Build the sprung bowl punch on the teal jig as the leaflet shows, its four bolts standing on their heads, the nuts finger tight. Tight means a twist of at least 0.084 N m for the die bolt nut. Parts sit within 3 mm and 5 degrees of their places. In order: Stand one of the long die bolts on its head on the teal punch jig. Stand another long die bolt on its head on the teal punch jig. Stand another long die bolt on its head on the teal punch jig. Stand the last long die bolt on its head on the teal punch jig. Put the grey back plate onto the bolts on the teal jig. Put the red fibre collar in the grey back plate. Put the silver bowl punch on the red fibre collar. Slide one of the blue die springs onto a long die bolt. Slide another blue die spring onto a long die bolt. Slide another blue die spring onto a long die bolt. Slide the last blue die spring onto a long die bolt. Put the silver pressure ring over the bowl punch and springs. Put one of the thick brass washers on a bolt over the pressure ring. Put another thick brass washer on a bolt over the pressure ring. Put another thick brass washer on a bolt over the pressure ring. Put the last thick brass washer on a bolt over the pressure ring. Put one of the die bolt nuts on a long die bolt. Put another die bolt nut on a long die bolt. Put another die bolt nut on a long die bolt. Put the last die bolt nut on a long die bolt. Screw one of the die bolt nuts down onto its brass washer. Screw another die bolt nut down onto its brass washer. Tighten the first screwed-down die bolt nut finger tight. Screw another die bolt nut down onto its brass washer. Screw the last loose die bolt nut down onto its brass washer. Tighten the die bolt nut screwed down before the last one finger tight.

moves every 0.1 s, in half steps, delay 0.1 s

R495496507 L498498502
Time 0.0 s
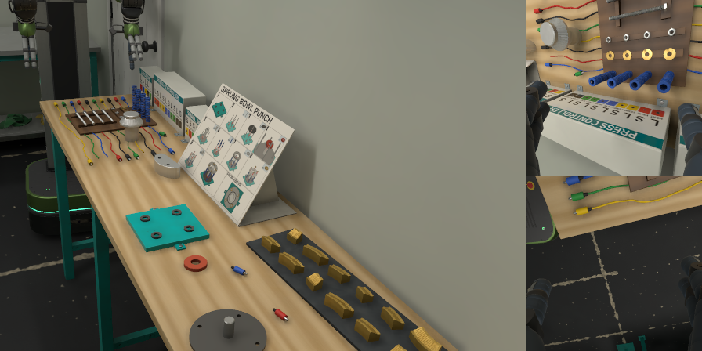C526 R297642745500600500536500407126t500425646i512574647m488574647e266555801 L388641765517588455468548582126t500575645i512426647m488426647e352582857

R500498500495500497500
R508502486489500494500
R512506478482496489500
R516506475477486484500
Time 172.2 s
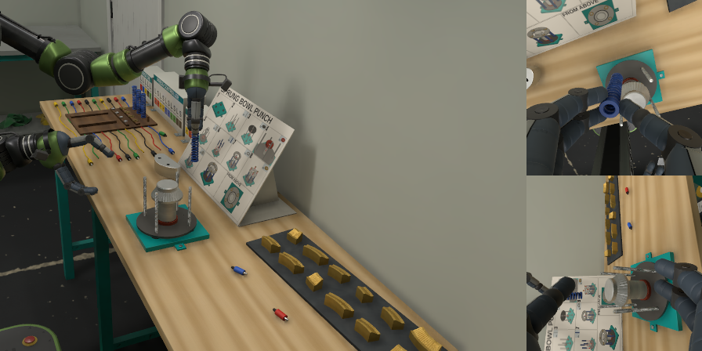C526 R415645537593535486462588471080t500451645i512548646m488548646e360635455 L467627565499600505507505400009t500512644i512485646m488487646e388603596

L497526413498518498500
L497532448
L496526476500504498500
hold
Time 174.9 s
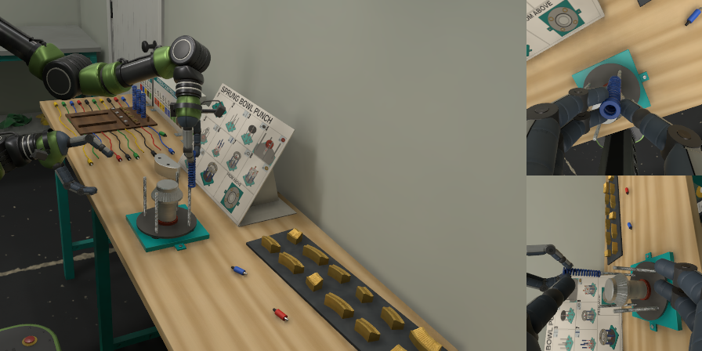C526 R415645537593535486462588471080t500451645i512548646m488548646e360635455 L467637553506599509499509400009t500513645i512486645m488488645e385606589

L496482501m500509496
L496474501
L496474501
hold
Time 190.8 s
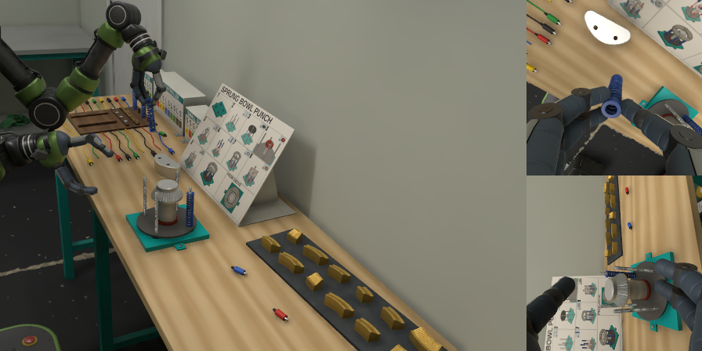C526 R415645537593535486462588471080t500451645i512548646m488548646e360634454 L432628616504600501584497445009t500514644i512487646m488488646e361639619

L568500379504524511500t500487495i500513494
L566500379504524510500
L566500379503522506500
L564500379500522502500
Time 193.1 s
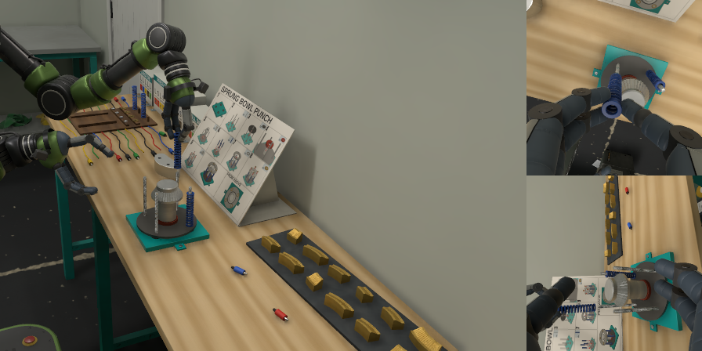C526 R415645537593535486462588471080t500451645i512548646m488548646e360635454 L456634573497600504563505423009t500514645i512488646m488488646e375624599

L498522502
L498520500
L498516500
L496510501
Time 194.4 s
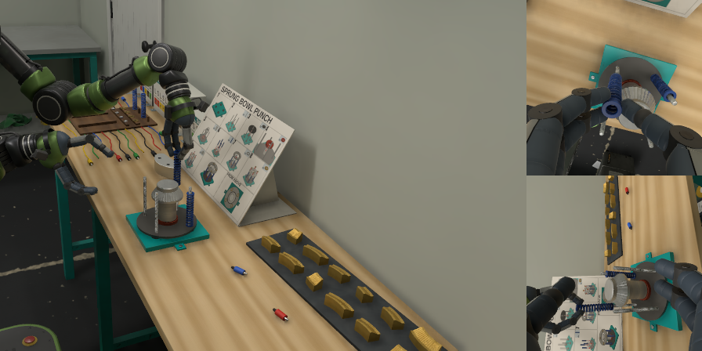C526 R415645537593535486462588471080t500451645i512548646m488548646e360635454 L456648573496600503563505423009t500514645i512488646m488488646e370629600

L498568500
L496566503
L496550503
L496538503
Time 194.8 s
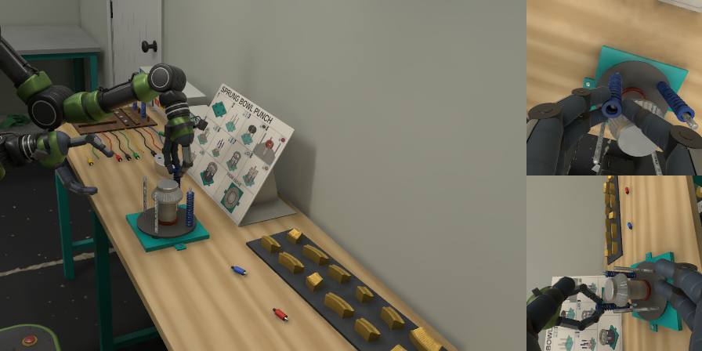C526 R415645537593535486462588471080t500451645i512548646m488548646e360635454 L456660573496600503563505423009t500514645i512488646m488488646e367633601

L498520500
hold
hold
L496498501
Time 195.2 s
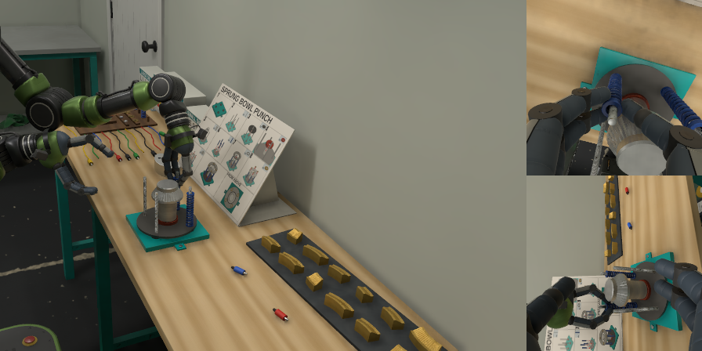C526 R415645537593535486462588471080t500451645i512548646m488548646e360635454 L456664573496600503563505423009t500514645i512488646m488488646e366633601

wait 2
Lt500493497i500506498m500506498
Lt500499500i500501500m500501500
Lt500501500i500499500m500498500
Lt500502500i500497500m500497500
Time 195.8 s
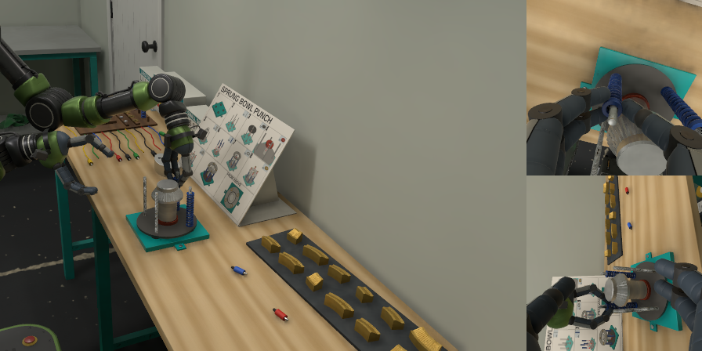C526 R415645537593535486462588471080t500451645i512548646m488548646e360635454 L456664573496600503563505423011t500515645i512487646m488487647e366634601

Lt500503500i500496500m500496500
Lt500506500i500493500m500493500
Lt500506500
Lt500504500
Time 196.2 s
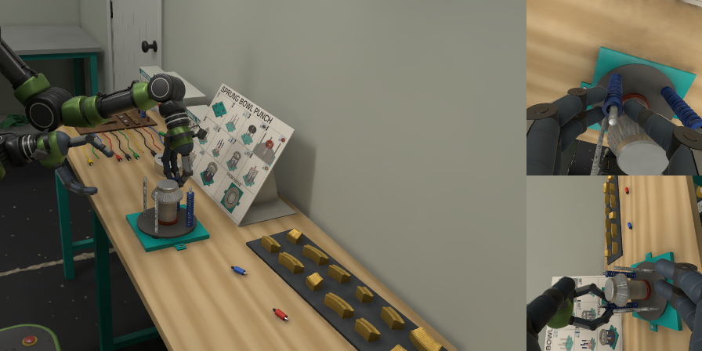C526 R415645537593535486462588471080t500451645i512548646m488548646e360635454 L456664573496600503563505423021t500520645i512482646m488482646e366634601

hold
hold
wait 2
L498474500t500502500i500497500m500497500
L497452505
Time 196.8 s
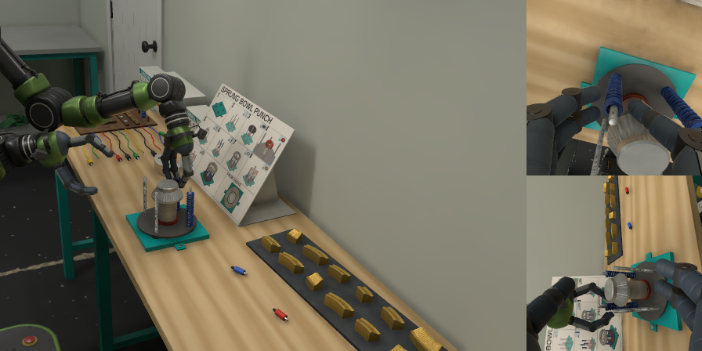C526 R415645537593535486462588471080t500451645i512548646m488548646e360635454 L456664573496600503563505423028t500523645i512478646m488478647e366633601

L489438530502496500500t500502500
L478444563502494500500
L466464597502490500500
L460482619500488500500
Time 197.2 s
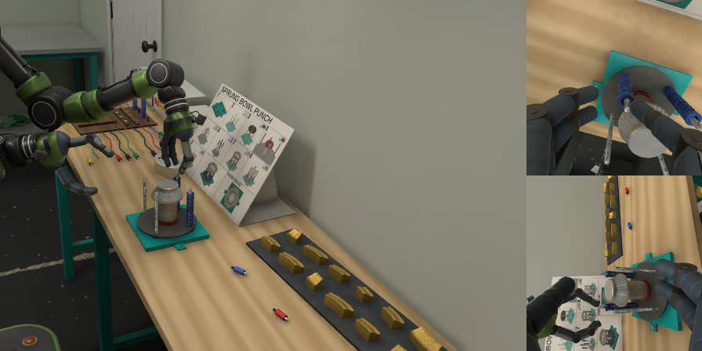C526 R415645537593535486462588471080t500451645i512548646m488548646e360635454 L454654581497600504566505425032t500525645i512476647m488476647e367634604

L455496629500486502500
L454500634500484502500
L454500632500484502500
L454500632500484500500
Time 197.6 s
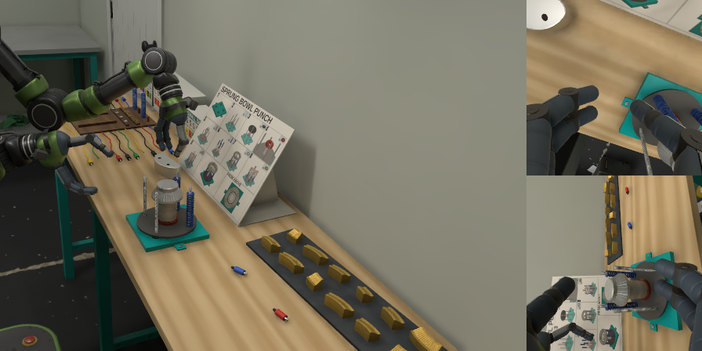C526 R415645537593535486462588471080t500451645i512548646m488548646e360634454 L447654603496600503572505431032t500525645i512476647m488476647e361639614

L454500632500486500500
L454500634500486500500
L454500634502486500500
L454502634502486500500
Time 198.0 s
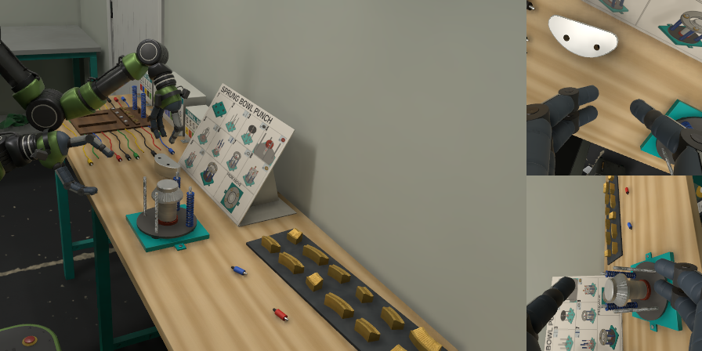C526 R415645537593535486462588471080t500451645i512548646m488548646e360634454 L439654626496600503578505437032t500525645i512476647m488476647e355642623

L456502631502486500500
L456502631500484500500
L454502632500484502500
L454502634500484502500
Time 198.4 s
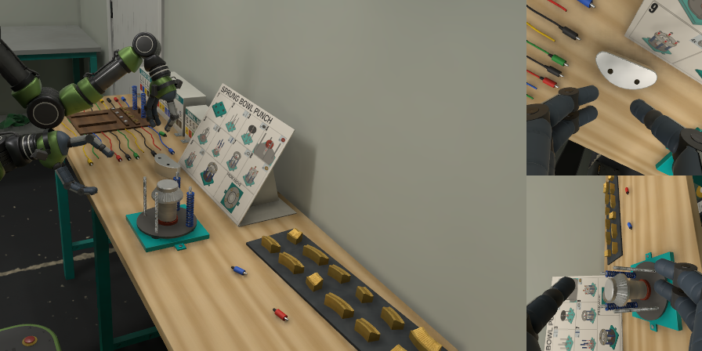C526 R415645537593535486462588471080t500451645i512548646m488548646e360634454 L432655649496600502583505445032t500525645i512476647m488476647e351644631

L454502634502486500500
L456502631502486500500
L454502632502486500500
L456502631500486500500
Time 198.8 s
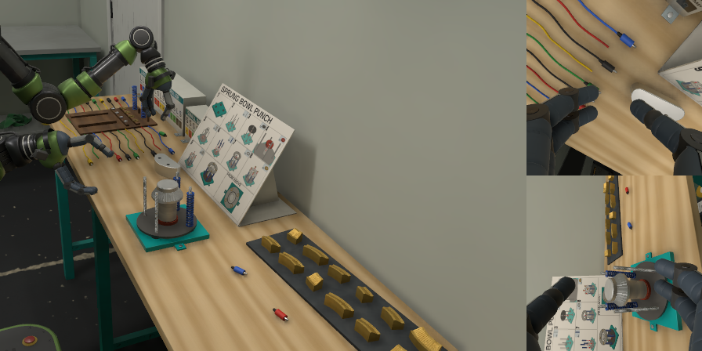C526 R415645537593535486462588471080t500451645i512548646m488548646e360634454 L425655671495600502588505452032t500525645i512476647m488476647e348643640

L456502631500486500500
L456504631500484500500
L454504632502484500500
L454504632502484500500
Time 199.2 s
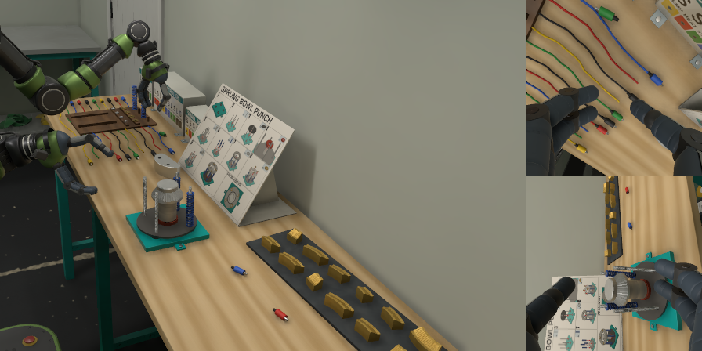C526 R415645537593535486462588471080t500451645i512548646m488548646e360634454 L418656694495600501592505460032t500525645i512476647m488476647e346640650

L454504632502486500500
L456504631502486500500
L456504631502486500500
L456504631502486500500
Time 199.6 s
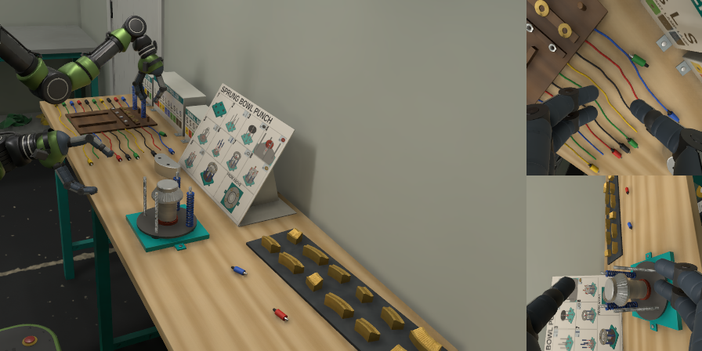C526 R415645537593535486462588471080t500451645i512548646m488548646e360634454 L411657717495600501595505468032t500525645i512476647m488476647e345634661

L456504631502486500500
L455504629502484500500
L457504625502486500500
L459504617502486500500
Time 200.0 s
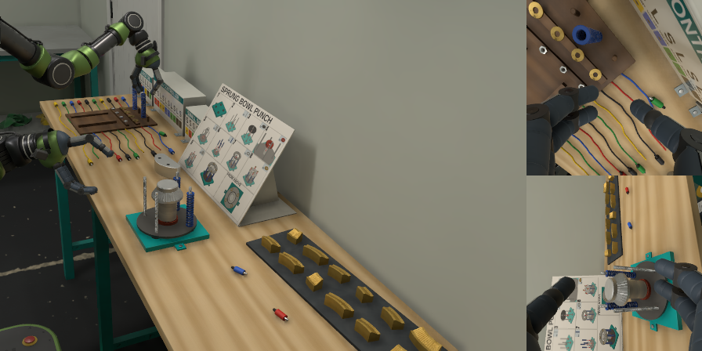C526 R415645538593535486462588471080t500451645i512548646m488548646e360634454 L403658739495600501597505476032t500525645i512476647m488476647e343625674

L467510593502490500500
L476514563502492500500
L487512531
L496506511
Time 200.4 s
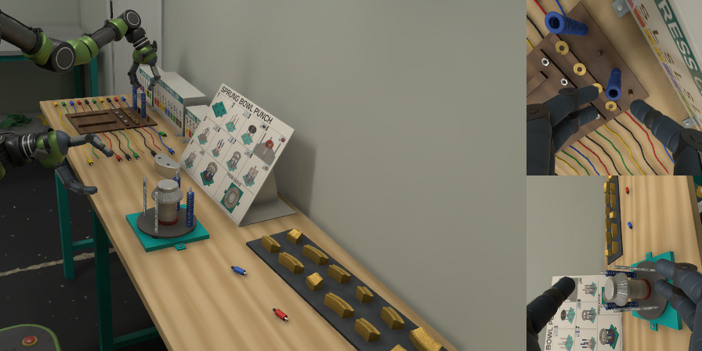C526 R415645538593535486463588471080t500451645i512548646m488548646e360634454 L399661753495600501598505481032t500525645i512476647m488476647e342617681

hold
hold
hold
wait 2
L499498496
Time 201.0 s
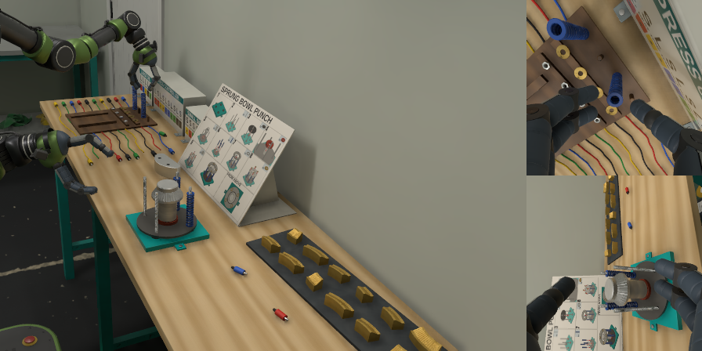C526 R415645538593535486462588471080t500451645i512548646m488548646e360634454 L399661753495600501598505482032t500525645i512476647m488476647e342617681

L499498494
hold
hold
hold
L501514494500500498500
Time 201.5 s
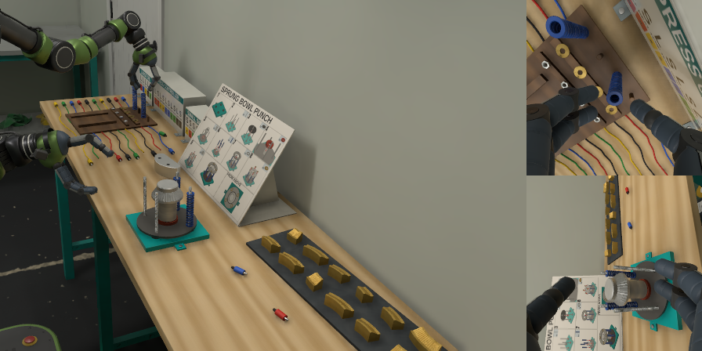C526 R415645538593535486462588471080t500451645i512548646m488548646e360634454 L399661753495600501598505482032t500525645i512476647m488476647e342618681

L503530491
L501540492498500498500
L499536494
L497524496
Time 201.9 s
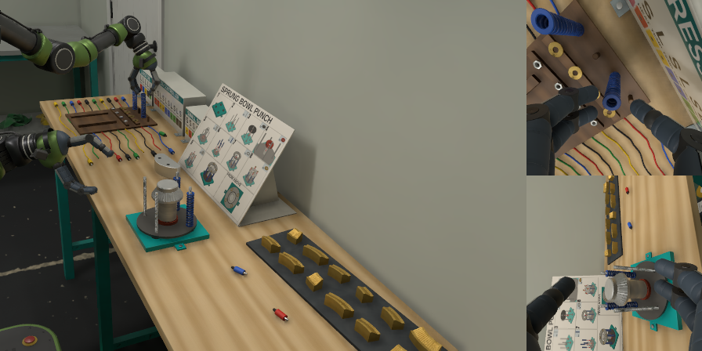C526 R415645538593535486462588471080t500451645i512548646m488548646e360634454 L399667752496600500598504481032t500525645i512476647m488476647e342619680

hold
hold
hold
Lt500496500i500504500m500504500
Lt500495500i500505500m500505500
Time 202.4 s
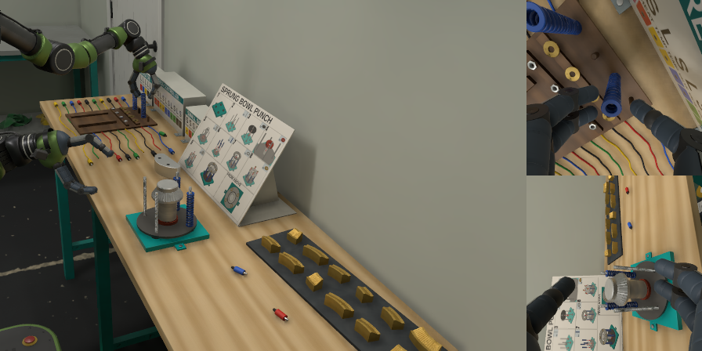C526 R415645538593535486462588471080t500451645i512548646m488548646e360634454 L399668752496600500598504482031t500524645i512477647m488477647e342619680

Li500505500m500505500
Lt500495500i500505500m500505500
Lt500495500i500505500m500505500
Lt500495500i500505500m500505500
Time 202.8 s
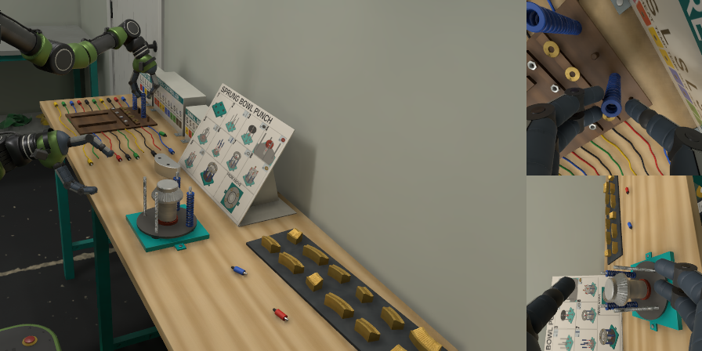C526 R415645538593535486462588471080t500451645i512548646m488548646e360634454 L399668752496600500598504482018t500518645i512483647m488483647e342619680

Lt500495500i500505500m500505500
L500498498t500495500i500505500m500505500
Lt500501500i500500499m500502500
Lt500494497i500505498m500504498
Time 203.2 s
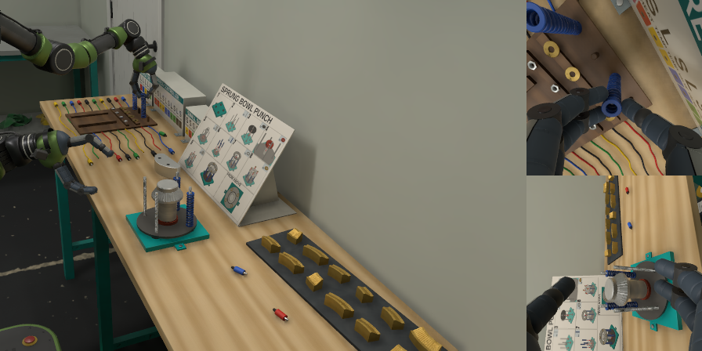C526 R415645538593535486462588471080t500451645i512548646m488548646e360634454 L399668752496600500598504482013t500515646i512485647m488486647e342619680

Lt500488494i500509496m500508496
Lt500483492i500513495m500511495
Lt500485493
Lt500486494
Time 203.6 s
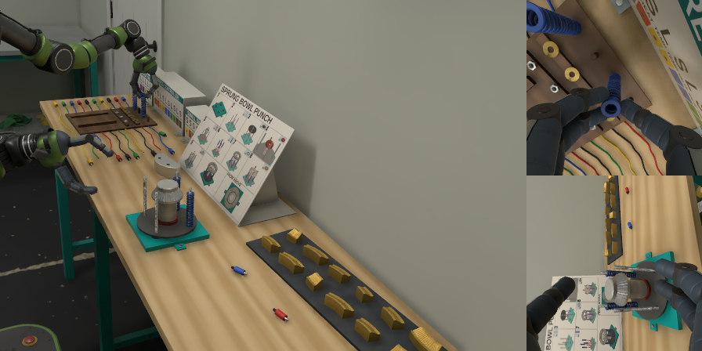C526 R415645538593535486462588471080t500451645i512548646m488548646e360634454 L399668752496600500598504482009t500513644i512486646m488487646e342619680

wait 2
L500474498
L501448494
L514422475500504500500
L530414452500508500500
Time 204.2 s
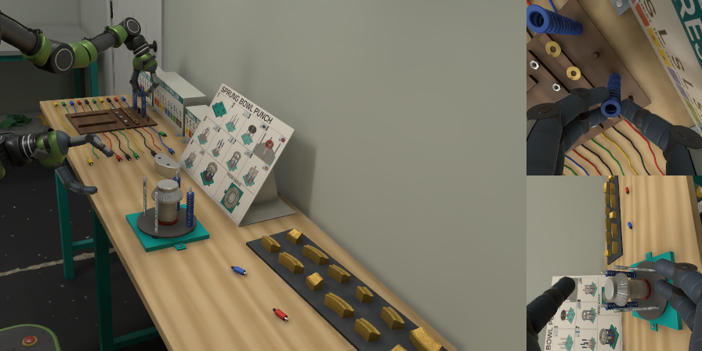C526 R415645538593535486462588471080t500451645i512548646m488548646e360634454 L400664751496600500598504482009t500513644i512486646m488487646e342619680

L552418426500510502500
L566428412500512502500
L574438400500514502500
L576444398500516502500
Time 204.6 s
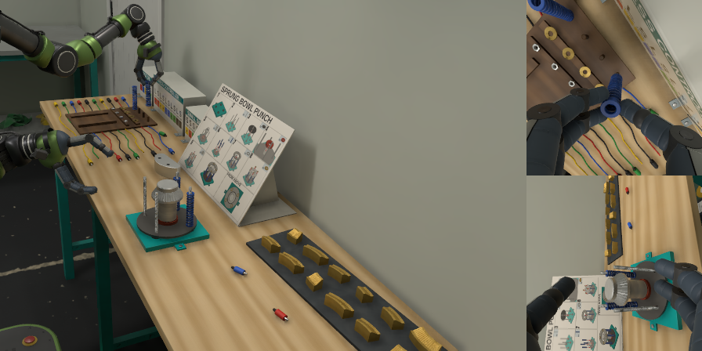C526 R415645538593535486462588471080t500451645i512548646m488548646e360634454 L409651740495600501597505476009t500513644i512486646m488487646e348620675

L573450394500516502500
L573452392500514502500
L570456390500514502500
L568456389500514500500
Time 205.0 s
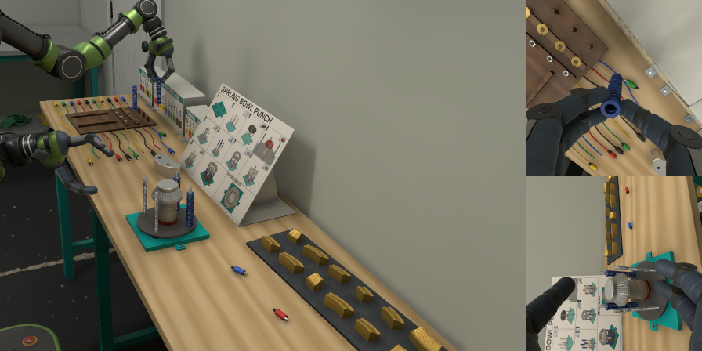C526 R415645538593535486462588471080t500451645i512548646m488548646e360634454 L421642722494600502594506467009t500513644i512486646m488487646e356621668

L566458387500514500500
L563460384498514500500
L561462382498514502500
L557464381500516500500
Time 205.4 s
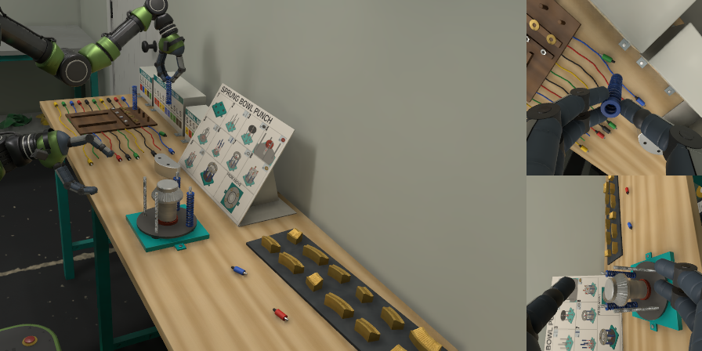C526 R415645537593535486462588471080t500451645i512548646m488548646e360634454 L433635702494600503591507459009t500513644i512486646m488487646e363621660

L554466379500516500500
L552468377500514500500t500487495i500513495m500511495
L548470376500514500500
L545472374500514500500
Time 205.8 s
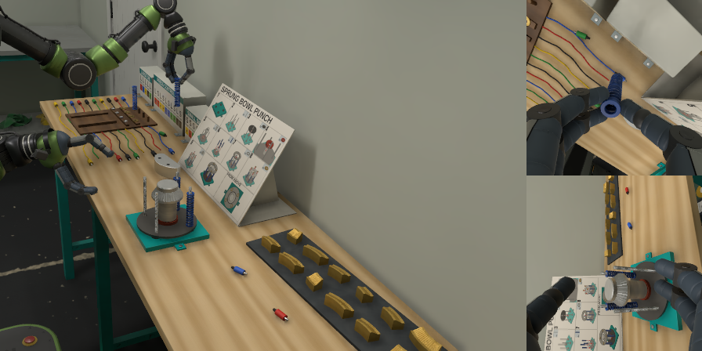C526 R415645537593535486462588471080t500451645i512548646m488548646e360634454 L443630682494600504587508451009t500513644i512486646m488487646e369621651

L541474373500514500500
L539476372500514500500
L534478368500514500500
L532478369500514500500
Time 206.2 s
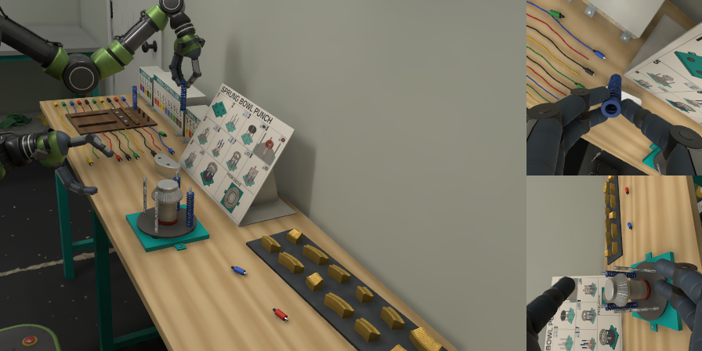C526 R415645537593535486462588471080t500451645i512548646m488548646e360634454 L450626660494600505583508444009t500513644i512487646m488488646e375620640

L528480367500514500500
L524482368498516498500
L520484367498516498500
L515486365498514498500
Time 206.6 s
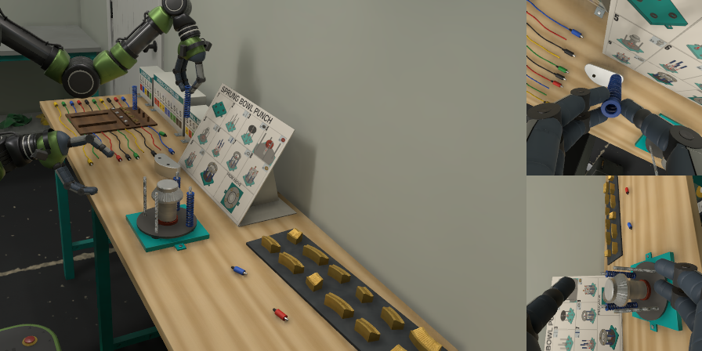C526 R415645537593535486462588471080t500451645i512548646m488548646e360634454 L455623637494600505577508437009t500513644i512487646m488488646e379619629

L513488364500514500500
L509492364500514500500
L505494365500516500500
L499496366498516498500
